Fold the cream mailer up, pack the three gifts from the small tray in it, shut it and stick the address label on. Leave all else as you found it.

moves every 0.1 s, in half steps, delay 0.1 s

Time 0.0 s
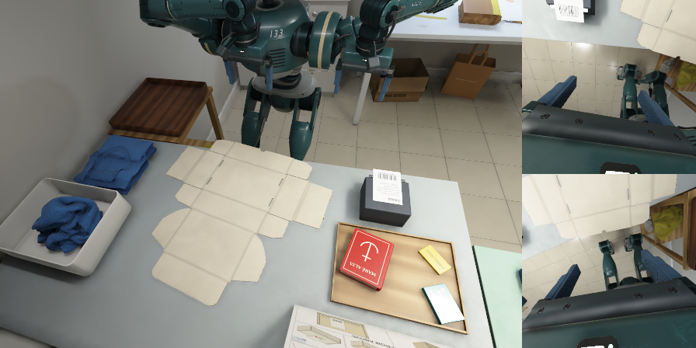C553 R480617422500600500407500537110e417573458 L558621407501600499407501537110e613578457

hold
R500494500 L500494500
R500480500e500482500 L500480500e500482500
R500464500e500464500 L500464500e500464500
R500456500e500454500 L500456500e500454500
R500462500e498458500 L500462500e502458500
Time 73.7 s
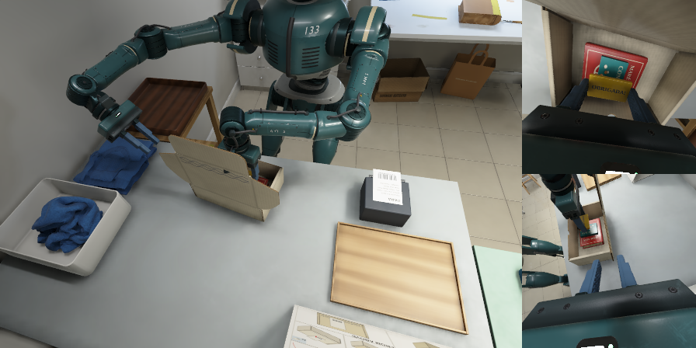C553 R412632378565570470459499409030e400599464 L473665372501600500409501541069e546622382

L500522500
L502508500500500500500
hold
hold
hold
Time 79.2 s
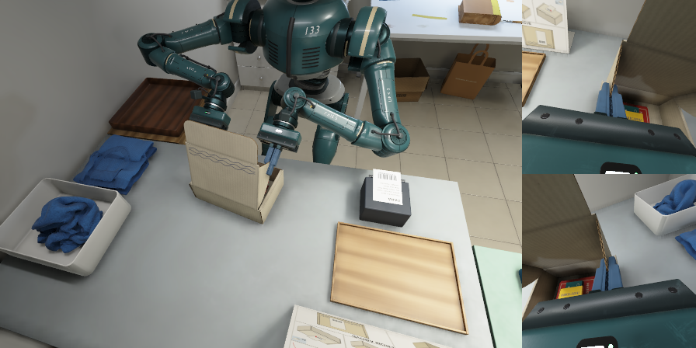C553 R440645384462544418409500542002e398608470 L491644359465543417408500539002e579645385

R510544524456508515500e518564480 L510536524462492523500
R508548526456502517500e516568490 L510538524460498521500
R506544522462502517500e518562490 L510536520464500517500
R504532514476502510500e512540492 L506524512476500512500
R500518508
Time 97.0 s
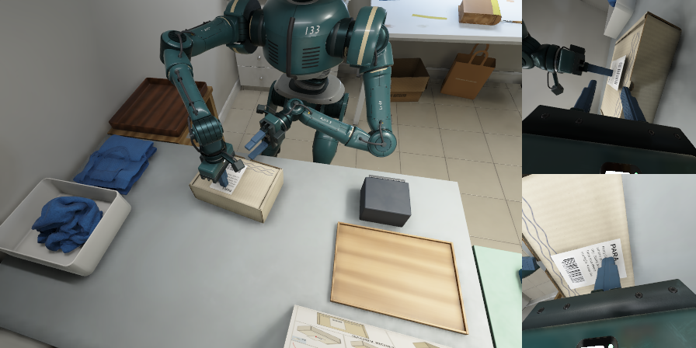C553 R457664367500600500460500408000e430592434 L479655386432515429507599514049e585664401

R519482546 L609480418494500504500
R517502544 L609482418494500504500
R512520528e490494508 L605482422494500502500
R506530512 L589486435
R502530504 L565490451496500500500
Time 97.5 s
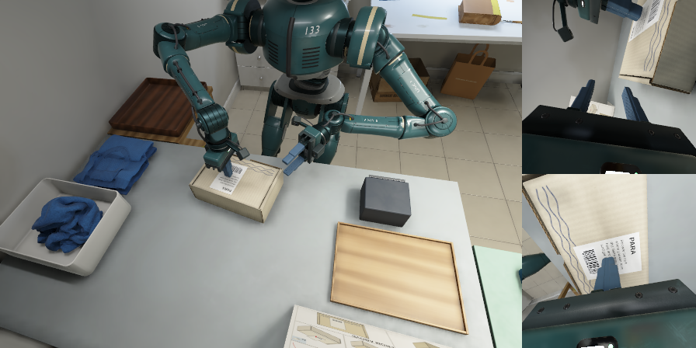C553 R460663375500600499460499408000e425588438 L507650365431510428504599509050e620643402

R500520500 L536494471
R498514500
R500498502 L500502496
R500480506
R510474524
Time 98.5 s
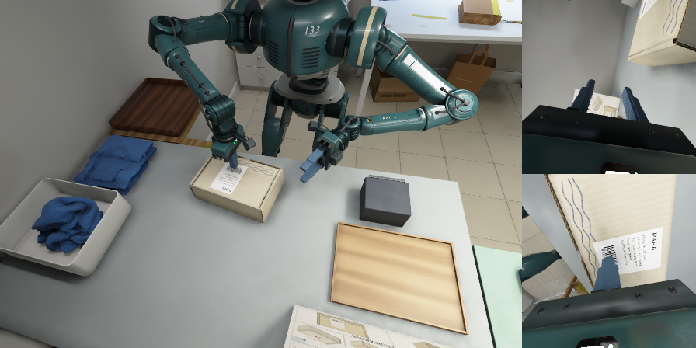C553 R464663383500600499460499408000e423585441 L516648359431508428504600508050e628635405

R500520502
R500516500
hold
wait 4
L500502496
hold
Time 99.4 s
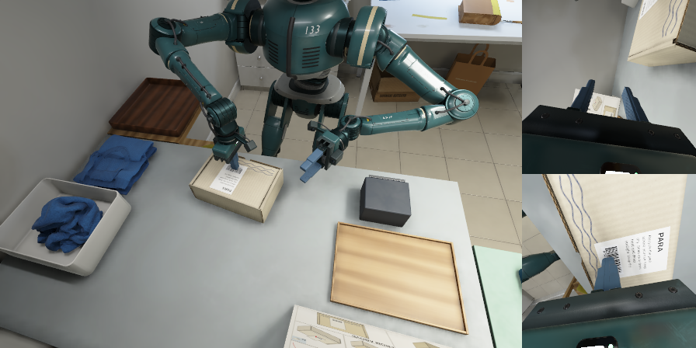C553 R464665384500600499460499408000e422586441 L516648359431508428504600508050e628636405

hold
hold
R500490502
R498464506500500500540
R486438522494500502540e481458534
R471432544490500504540e465448557
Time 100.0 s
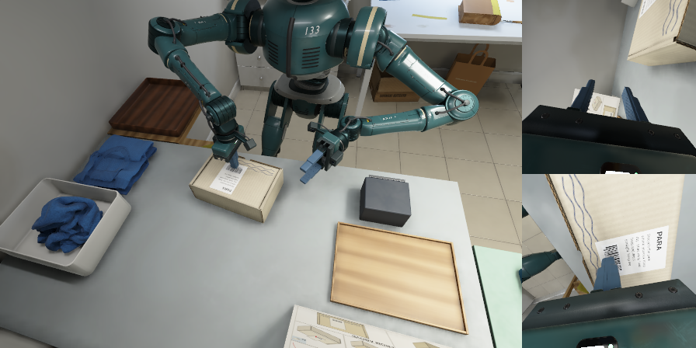C553 R464662384500600499460499408003e422585442 L516649358431508428504600508050e628636405

R453434567484500506540
R441440581482500508539
R437442587480500510500
R439444585480500510500e448476619
R451454571484500508500
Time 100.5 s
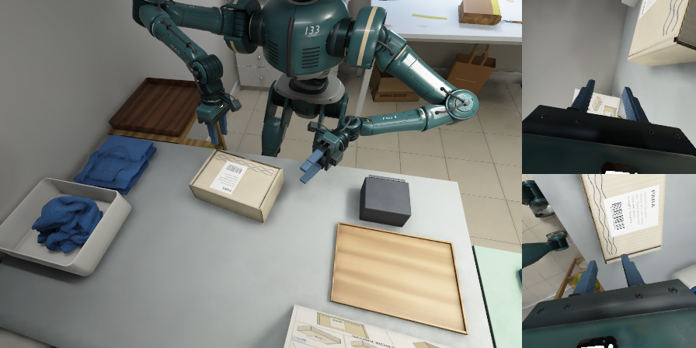C553 R452645401494599485460483410048e408574464 L516649358431508428504600508050e628635405

R465466553490500506500
R480484528496500504500
hold
hold
hold
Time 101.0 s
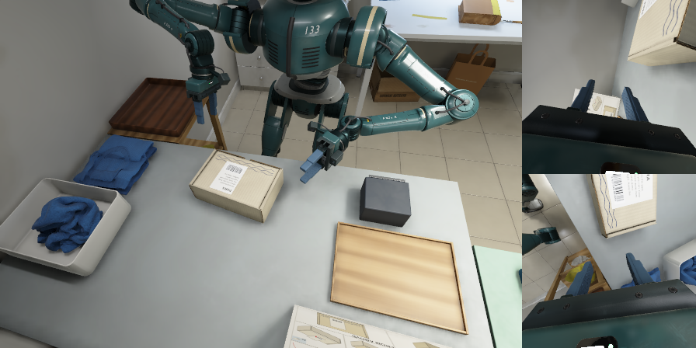C553 R445638413489596476462473412060e402572481 L516649358431508428504600508050e628635405

R500500500500500500500
hold
hold
hold
hold
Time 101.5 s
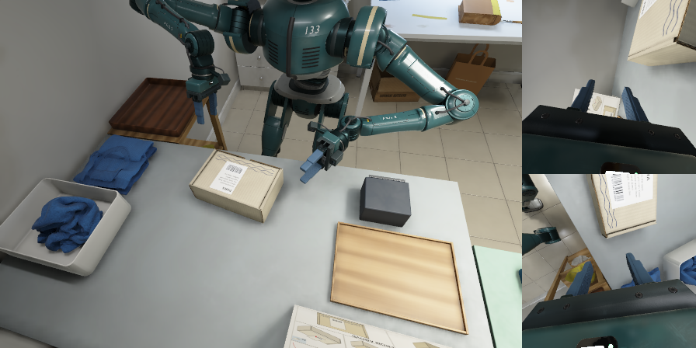C553 R445638413489596476462474411060e402572481 L516649358431508428504600508050e628635405

hold
hold
hold
hold
hold
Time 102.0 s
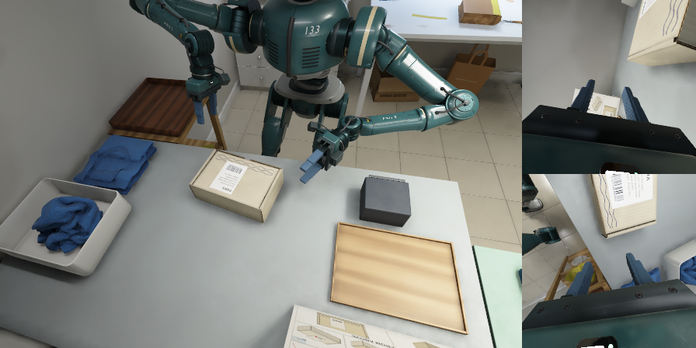C553 R445638413489596476462474411060e402572481 L516649358431508428504600508050e628635405

done
